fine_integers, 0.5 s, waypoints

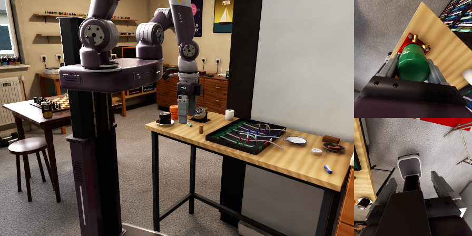R 335 -98 217, 0 0 -100, 0 -100 0, 94. L 127 624 81, 0 0 -100, 100 8 0, 69. Base. Camera 590 -926 486, -32 90 -31, 94 34 1
33525,-9754,21721,31397,1,-29,9400,12662,62385,8129,-21318,-23056,49,6881,0,0,0

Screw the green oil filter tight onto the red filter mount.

33538,-9779,21716,31410,0,-31,9400,12607,62280,8123,-21319,-23057,68,8981,1,-4,4
